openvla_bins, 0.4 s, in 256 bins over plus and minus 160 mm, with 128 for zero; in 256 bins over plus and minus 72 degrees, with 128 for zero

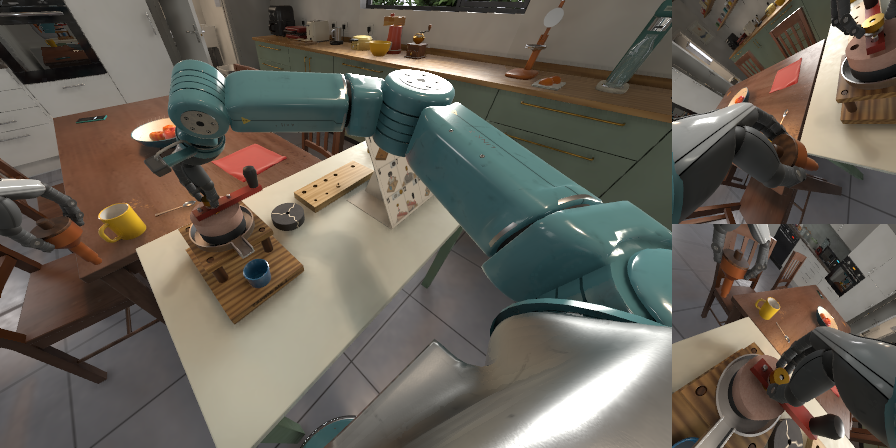R -265 -53 460, 1 70 71, -82 -40 40, 27, tips 15 26 124, 21 68 126, 4 69 125. L -502 13 408, 0 70 71, 2 71 -70, 46, tips 16 -14 125, 21 -74 125, 4 -75 125. Base. Camera 493, 0 -70 -71

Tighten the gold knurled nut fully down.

128 128 128 128 112 112 24 128 132 127 128 125 127 128 127 127 128 128 128 128 128 128 82 128 128 128 128 128 128 128 128 128 128 128 128
